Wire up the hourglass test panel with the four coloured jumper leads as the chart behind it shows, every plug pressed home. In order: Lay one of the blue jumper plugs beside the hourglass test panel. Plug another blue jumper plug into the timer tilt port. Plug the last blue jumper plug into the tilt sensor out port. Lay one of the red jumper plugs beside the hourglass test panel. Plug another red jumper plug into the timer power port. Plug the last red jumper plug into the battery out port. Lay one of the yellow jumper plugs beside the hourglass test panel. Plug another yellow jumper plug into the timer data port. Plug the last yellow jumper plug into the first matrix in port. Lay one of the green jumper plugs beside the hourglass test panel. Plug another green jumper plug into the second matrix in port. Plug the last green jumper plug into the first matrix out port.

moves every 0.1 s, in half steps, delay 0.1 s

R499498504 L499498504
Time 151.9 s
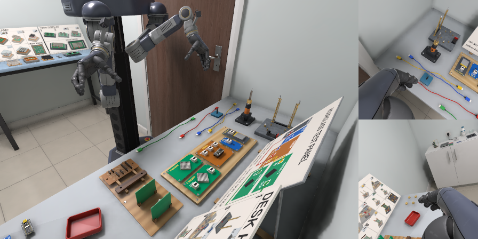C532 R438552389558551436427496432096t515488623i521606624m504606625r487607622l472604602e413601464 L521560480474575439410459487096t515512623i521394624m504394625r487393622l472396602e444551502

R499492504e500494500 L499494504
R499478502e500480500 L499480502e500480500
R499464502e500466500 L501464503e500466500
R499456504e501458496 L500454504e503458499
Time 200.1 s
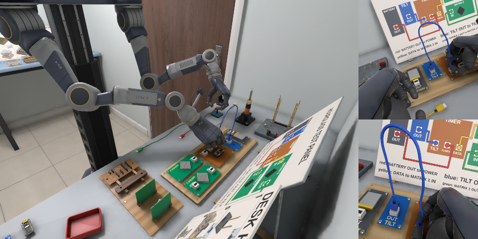C532 R537614393540588527564494423000t517535606i519553608m506545563r490544556l478542550e420567394 L539598433474592471427500569011t518471606i518435608m507457574r490460566l479461560e465582468

R497498501
hold
hold
Rt501510495i502490493 Lt500502500i500499500
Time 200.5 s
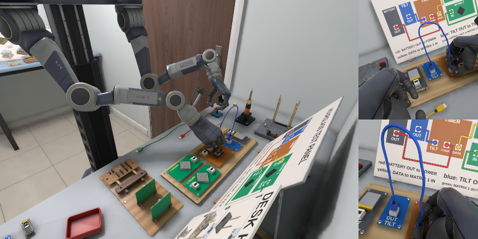C532 R537613393540588526564494423000t517535607i519553608m506545563r490544556l478542550e420567394 L539598433474592471427500569011t518471606i518435608m507457574r490460566l479461560e465582469

Rt500499500i500499500
Rt500498500i500501500 Lt500501500
Rt500497501i499503500 Li500499500
Rt500496502i499504500
Rt500493500i498511499m500499503r500499502l500499501
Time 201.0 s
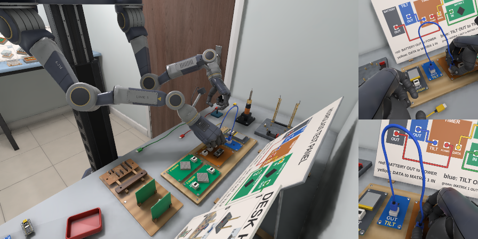C532 R537613393540588526564494423002t517533607i519555608m506545563r490544556l478542550e420567394 L539598433474592471427500569012t518473606i518434608m507457574r490460566l479461560e465582469

R498498499t500495500m500499507r500496504l501498505
Rt500499499i499507500m500499508r500499505l500499504
Ri500502500m500499507r500497505l501498504
Rm500500505r500500506l500499504
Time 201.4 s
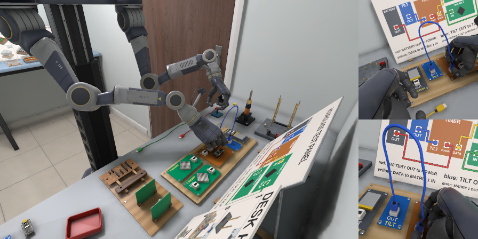C532 R537613393540588526564494423012t517527607i517565607m506544569r490541559l478540554e420567394 L539598433474592471427500569013t518472606i518433608m507457574r490460566l479461560e465582469

R494492498l501499504 L501500513507496494500
R489482494 L507502539520492486500e490506505
R483470489m500500501r500500502 L512506564529490479500e488508510
R476456480l500500501 L519510584531490475500
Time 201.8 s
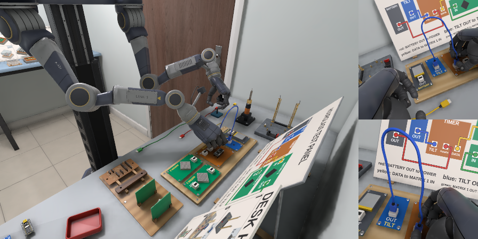C532 R536612393540588526564494423011t517529607i518565608m506544573r490541565l479539558e419567393 L541599437479595477425499566013t518472606i518433608m507457574r490460566l479461560e464583469

R451450481499494502500 L524514595531490475500
R418452490498480506500e436530465 L524518599530488477500
R397460501498472506500e420536468 L523524597532488478500
R388470509499468508500 L524528595533488476500
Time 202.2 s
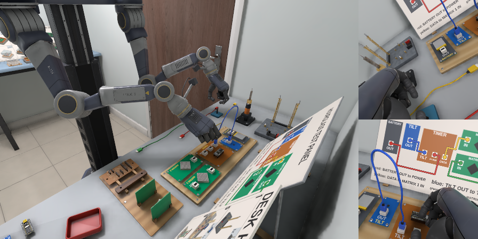C532 R526602389537589528568494427011t517529607i518565608m506543574r490540566l479539559e410572388 L547603459498600499419498559013t518472606i518433608m507457574r490460566l479461560e460586475

R385476514499468508500 L519534580531490475500
R387478517497468507500 L512538554531490475500
R402480516497466507500 L505528527524492481500
R425486512499466508500 L501512509512496492500
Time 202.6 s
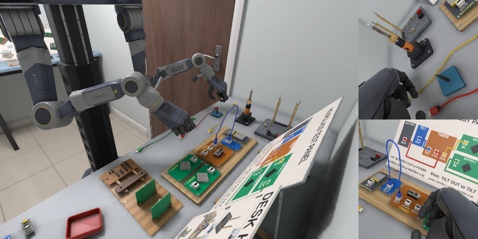C532 R500596392526591533583496445011t517529607i518565608m506543574r490540566l479539559e392580386 L552610477514596524415500552013t518472606i518433608m507457574r490460566l479461560e453589482

R455492506499474508500
R481498504
hold
R497500501500498500500
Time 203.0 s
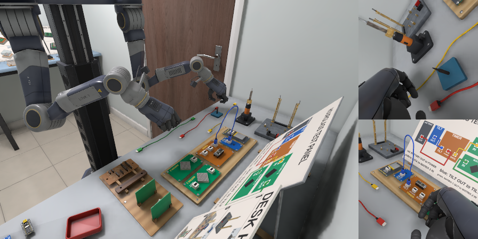C532 R489594393516592536592500460011t517529607i518565608m506543574r490540566l479539559e386582386 L552612478517594529414500550013t518472606i518433608m507457574r490460566l479461560e451589484

R497498501
hold
L496506499501502498500t500499500i500501500
L497518497501508498500t500494498i500505498m500500499r500500498l500500499
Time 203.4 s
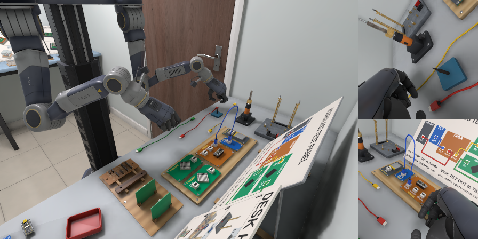C532 R489594394515592536592500461011t517529607i518565608m506543574r490540566l479539559e386582386 L552612478517594529414500550013t518472606i518433608m507457574r490460566l479461560e451589484

L497526497500512500500t500498499i500502499m500500501r500499500l499500500
L496530499500512500500t500494498i501506498m500500498r500499498l500500498
L496526499500514500500t500501501i500500501m500500501r500500501l500500501
L498518499500514500500t500497499i500504499m500500498r500500499l501500499
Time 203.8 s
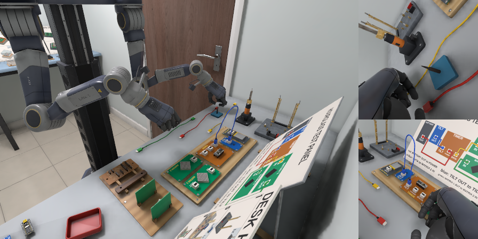C532 R489594394515592536592500461011t517529607i518565608m506543574r490540566l479539559e386582386 L552617477520594528418500557007t518469605i518437606m507457574r490459565l478461559e449590486

L497514501498510499500t500502501i500500501m500500501r500500501l500500501
L497516501i500499501r500500501
L497514501500500500500l500500501
hold
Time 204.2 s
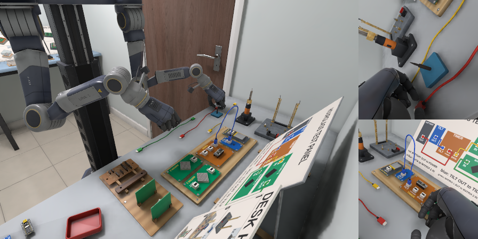C532 R489594394515592536592500461011t517529607i518565608m506543574r490540566l479539559e386582386 L552621477522594526422501563006t518468605i518438607m507457573r490460565l478461559e448590487

hold
Lt500496501i500504501
hold
Lt500496500i500505500
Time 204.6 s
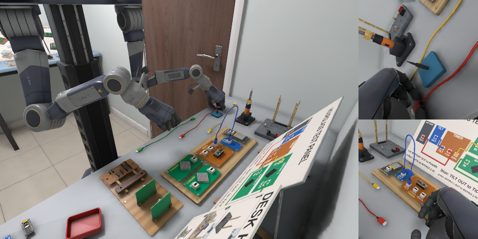C532 R489594394515592536592500461011t517529607i518565608m506543574r490540566l479539559e386582386 L552622477522594526422500563005t518468606i518439608m507457574r490460566l479461560e447590487

L497500501t500497500i501505500
Lt500495496i501507496m500500499r500500499l500500499
Lt502488493i503513492m500500497r500500497l501500497
Lt503482488i504517487
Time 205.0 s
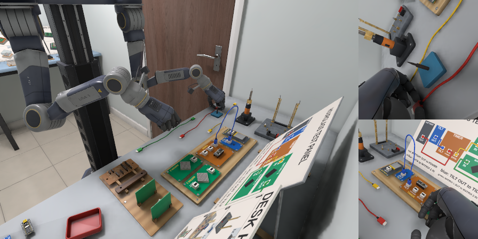C532 R489594394515592536592500461011t517529607i518565608m506543574r490540566l479539559e386582386 L552622477522594526422500563002t517466606i518442608m507457573r490460566l478461559e447590487

Lt502486492i502513491m500500497r500500497
Lt501485492i500515491m500500497r500500497l501500497
Lt501486492i501514492m500500497
Lt501485491i501515491m500500497r500500497
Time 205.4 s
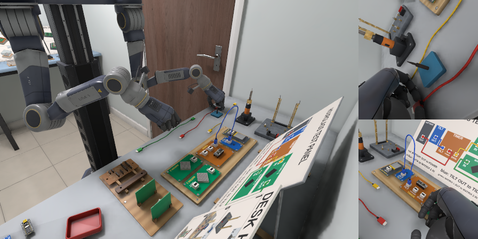C532 R489594394515592536592500461011t517529607i518565608m506543574r490540566l479539559e386582386 L552622477522594526422501563001t518465606i520442608m507457569r490460562l479461556e447590487

Rt500497499i499503500 L498498499t502482490i502518489m500500497r500500497l500500498
L498490499t502482489i501518488m500500497l500500498
Rt500497500 L498474499501502498500t503483490i502517489m500500497r499499497
L496454499505508493500t502487493i502513492m500500497l500499498
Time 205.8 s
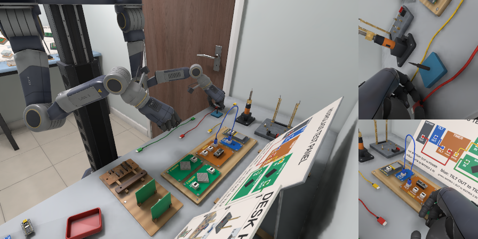C532 R489594394515592536592500461014t517526606i517568608m506543574r490540566l479539559e386582386 L552620477522594526422500563001t518465606i519442608m507456565r491460559l479461553e448590487

L495436496509514486500t501492496i501509495
L490414492510516485500m500499498r500499498
L484398485508516484500l500499499
L479394477508516484500t501490494i502510494r500498499
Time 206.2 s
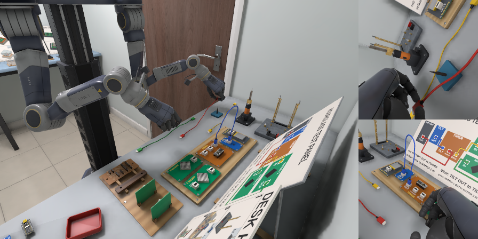C532 R489594394515592536592500461015t517526607i517568608m506543574r490540566l479539559e386582386 L551604476534589529429504571002t518466607i518442608m507456563r490459556l479460551e448590487

L475396469510516485500t501488493i502511493m500499500l500499500
L470400461511518483500t502486492i503513492l500499500
L464406454511518483500t502484491i503515491
L459410450510516485500t502482489i504516489
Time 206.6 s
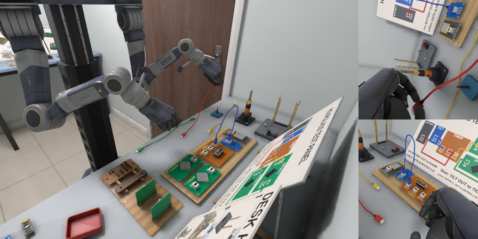C532 R489594394515592536592500461015t517526607i517568608m506543574r490540566l479539559e386582386 L546581468549581531440506580002t518466607i518442608m507455562r490457556l478458551e450590485

L456412447510516485500t502481488i504518488
L455416444510516485500e520488458
L454418442510516485500e520484452
L453420439510516485500t502482489i504517489e521482450
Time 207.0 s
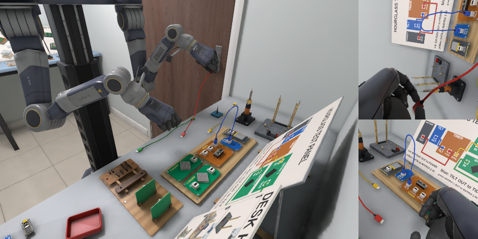C532 R489594394515592536592500461015t517526607i517568608m506543574r490540566l479539559e386582386 L537562455563572530452506587002t518466607i518442608m507455562r490457556l478458551e454588479

R501500503500498500500 L453422439508516484500t501487492i502513492r500499499e523478447
R519502512500484500500 L456422436508518484500t501490494i502510494l500500499
R543504523500468500500 L462424430510518485500t500491495i500508495
R561508530500462500500 L475426426510516485500i496508494
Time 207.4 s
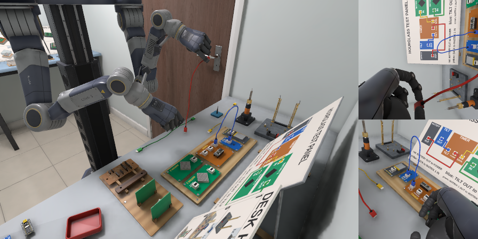C532 R492594395512592537595500469015t517526607i517568608m506543574r490540566l479539559e388580385 L527544441575561525464505593002t518465606i522443608m507455562r490457555l478458550e459583467

R570510535500460500500 L485428428511516483500t502491496i500509495l501500501
R571508538500460500500 L491448450511516483500
R571508538501462498500 L498468471508516486500t502489494i502510494r500500501
R564506535501462498500 L505470470504510491500t501490495
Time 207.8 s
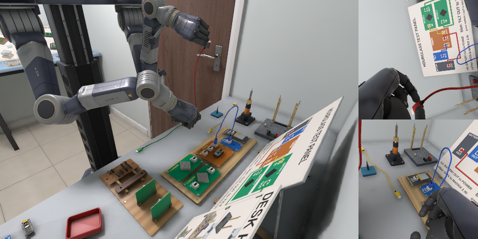C532 R507597403499592539600501500015t517526607i517568608m506543574r490540566l479539559e404571379 L525530427585549520476501597002t518466606i519442608m507455562r490456555l478458551e464575455

R551504530501464498500 L508464462t501491495i502508495
R528502517501478498500 L504474474
R507500505
L496498500
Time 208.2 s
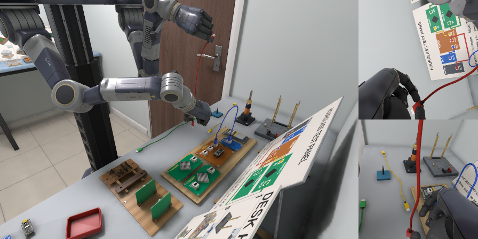C532 R517598408491592539598501521015t517526607i517568608m506543574r490540566l479539559e419561381 L527525420586547519479500598002t519466606i519442608m507455562r490456556l478458551e466570450

hold
hold
hold
hold
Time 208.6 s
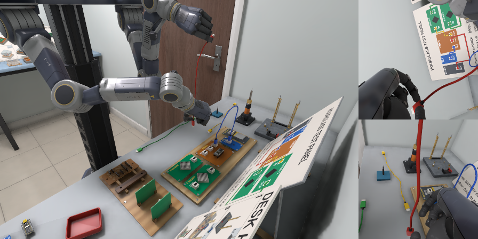C532 R516598408492592539598500521015t517526607i517568608m506543574r490540566l479539559e418561381 L527525421586547518479501598002t519466606i520442608m507455562r490456556l478458551e466570450

L499500502
L499500502
hold
hold
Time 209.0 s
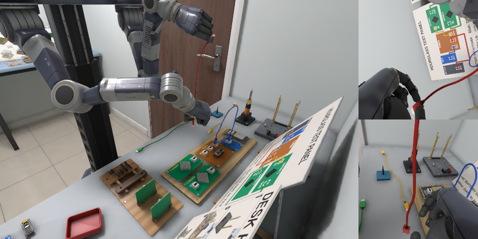C532 R516598408492592539598500520015t517526607i517568608m506543574r490540566l479539559e418561381 L527525421586547518479501598002t519466606i520442608m507455562r490456556l478458551e466571451

hold
hold
hold
hold
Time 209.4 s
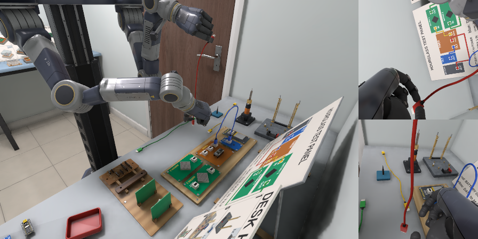C532 R516598408492592539598500520015t517526607i517568608m506543574r490540566l479539559e418561381 L527525421586547518479500598002t519466606i520442608m507455562r490456556l478458551e466571451

hold
hold
hold
hold
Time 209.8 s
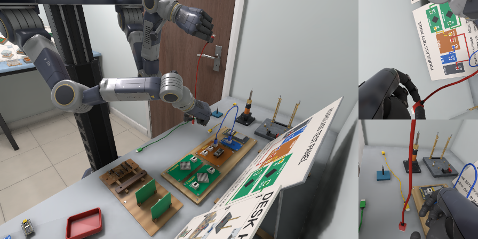C532 R516598408492592539598500520015t517526607i517568608m506543574r490540566l479539559e418561381 L527525421586547518479500598002t519466606i520442608m507455562r490456556l478458551e466571451

hold
hold
hold
hold
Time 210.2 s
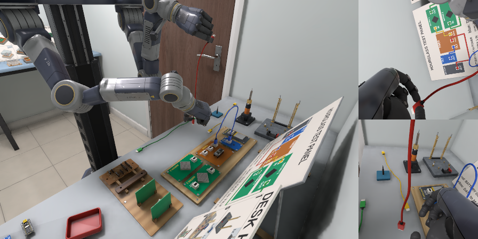C532 R516598408492592539598500520015t517526607i517568608m506543574r490540566l479539559e418561381 L527525421586547518479501598002t519466606i520442608m507455562r490456556l478458551e466571451

hold
hold
hold
hold
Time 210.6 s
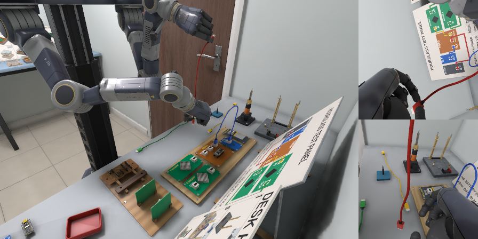C532 R516598408492592539598500520015t517526607i517568608m506543574r490540566l479539559e418561381 L527525421586547518479501598002t519466606i520442608m507455562r490456556l478458551e466571451

hold
hold
hold
hold
hold
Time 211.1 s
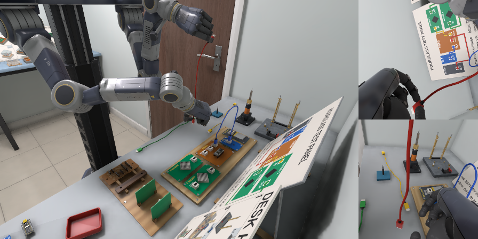C532 R516598408492592539598500520015t517526607i517568608m506543574r490540566l479539559e418561381 L527525421586547518479501598002t519466606i520442608m507455562r490456556l478458551e466571451

hold
hold
hold
hold
hold
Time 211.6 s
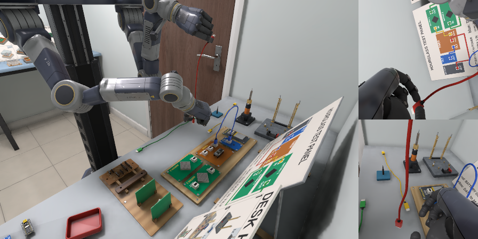C532 R516598408492592539598500520015t517526607i517568608m506543574r490540566l479539559e418561381 L527525421586547518479501598002t519466606i520442608m507455562r490456556l478458551e466571451

hold
hold
hold
hold
hold
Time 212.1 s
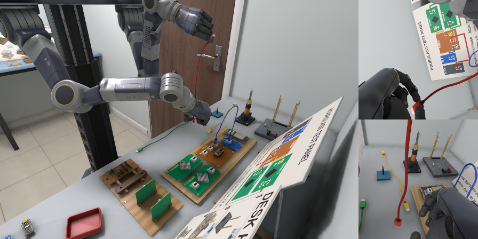C532 R516598408492592539598500520015t517526607i517568608m506543574r490540566l479539559e418561381 L527525421586547518479501598002t519466606i520442608m507455562r490456556l478458551e466571451

R495514513503504497500t500501500e489510500
R493526525508508495500t500503499i500497499m500500499r500500499l500500499
R491522524511510494500t500501500i500499500m500500501r499500500l500500501
R493512519509510493500t500502499i500498499m500500499r500500499l501500500
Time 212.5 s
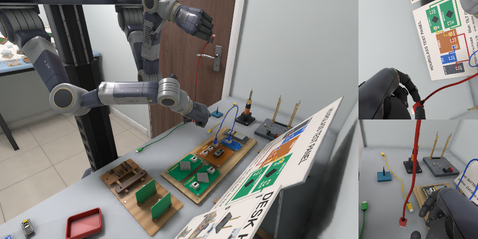C532 R516602411495590543599497517013t517527606i517567607m506543573r490540566l479539559e416564382 L527525421586547518479501598002t519466606i520442608m507455562r490456556l478458551e466571451

R493510523506506496500t500499500i500500501m500500501r500500501l500500501
R493512529
R493508523
hold
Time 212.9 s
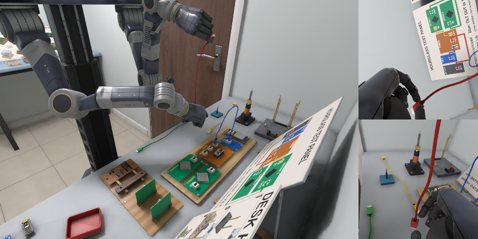C532 R515604416499589546599494513013t517527606i517567608m506543574r490540566l478539560e412568384 L527525421586547518479501598002t519466606i520442608m507455562r490456556l478458551e466571451

hold
hold
hold
hold
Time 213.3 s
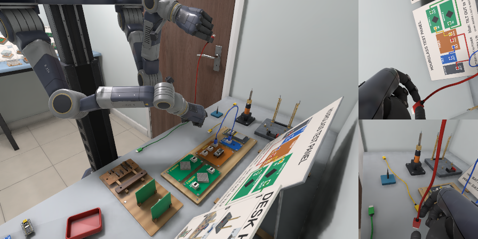C532 R515604417499589546599494513014t517527606i517567608m506543574r490540567l478539560e412569385 L527525420586547518479500598002t519466606i520442608m507455562r490456556l478458551e466571451

Lt502492496
hold
hold
hold
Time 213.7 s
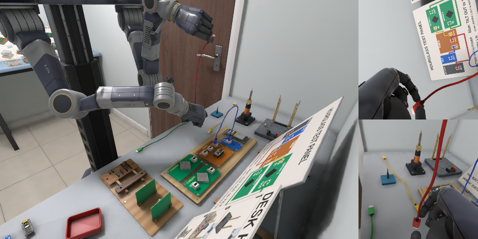C532 R515604417499589546599494513014t517527606i517567608m506543574r490540567l478539560e412569385 L527525421586547518479501598002t519466606i520442608m507455562r490456556l478458551e466571451

R497496507500504500500t501505500i501494499
R498496512500506500500
R498498510500504500500t500504500
Rt500502500i500495500
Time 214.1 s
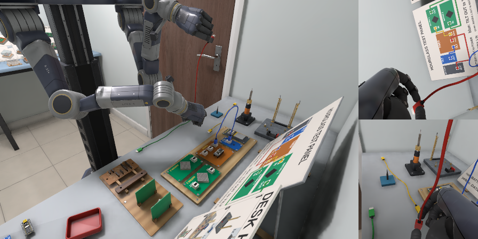C532 R515604418501589546599494510007t518530606i518562607m506543574r490540567l478539560e411569385 L527525421586547518479501598002t519466606i520442608m507455562r490456556l478458551e466571451

Ri500496500
Rt500502500i500496500
Rt500503500i501495500
Rt500504500
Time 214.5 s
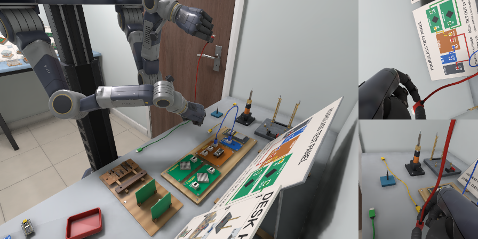C532 R515604418501589546599494510003t518533606i518558608m506543574r490540567l478539560e411569385 L527525421586547518479501598002t519466606i520442608m507455562r490456556l478458551e466571451

Rt500504500i501495500
Rt500502500i500498500
R498496499500502500500t501505497i501494496m500500499r500500498l501500499 L499502504
R496488494496508500500t502513492i503487491m500500497r500500497l501500497 L504512519493498508500
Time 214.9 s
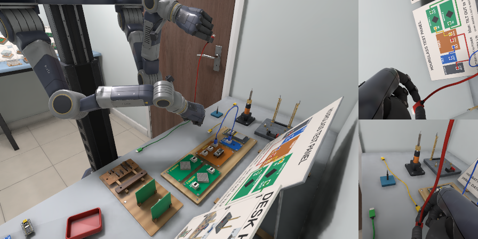C532 R515604418501589546599494510000t517535607i519555609m506543574r490540567l478539560e411569385 L527525421586547518479501598002t519466606i520442608m507455562r490456556l478458551e466571451

R492478488494512500500t503518488i504483487 L510524536487494517500
R491470484491516501500m500500497r500500497l501500497 L513532545484492520500
R491466484489518500500t502519488i504482487m500500497r500500497l501500497 L515538551481490521500
R490462481489520500500m500500497r500500497 L517544556480488524500
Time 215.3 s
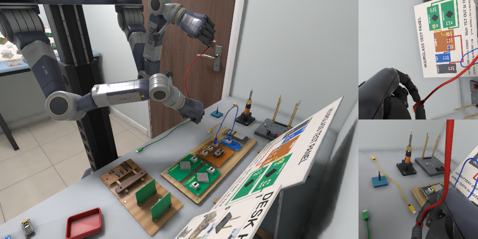C532 R514599415505591541600495500000t518536606i519554608m506543571r490540563l479539557e409570384 L529532428579559517474508596002t519466606i520442608m507455562r490456556l478458551e466573453

R489460479489524502500m500500497r500500497l500500498 L518548558477488528500
R490454475487526501500m500500497r500500497l500500498 L518554560473486532500e494514517
R490448475485528501500 L519562563471484536500
R488444476483532500500m500500497r500501497l500501498 L517568558468484539500
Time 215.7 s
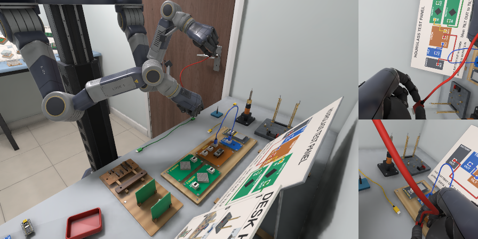C532 R512590409511595530598494481000t518536606i519554608m506543567r491540559l479539554e408570382 L533544441562578511461518590002t519466606i520442608m507455562r490456556l478458551e465576458

R487442478480534501500e519478490 L515572551465482540500
R491438479480536501500 L511578538465480542500
R493434480478536502500m500501498r499501499l500501499 L503582525463480546500
R495434485474522507500 L494586504461480545500
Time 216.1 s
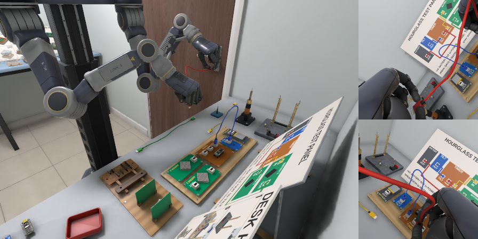C532 R510576403517598513589490456000t518536606i519554608m506543565r491541557l479540552e412566380 L535562450533594494442526577002t519466606i520442608m507455562r490456556l478458551e463580463

R497434490470506510500 L489586485461480545500e454522519
R500436496470500512500m500501499r500502499l500501499 L481582467464480544500e447520521
R501440498470500512500 L475580454465480542500e443520532
R500444500472500513500 L469576446468482539500
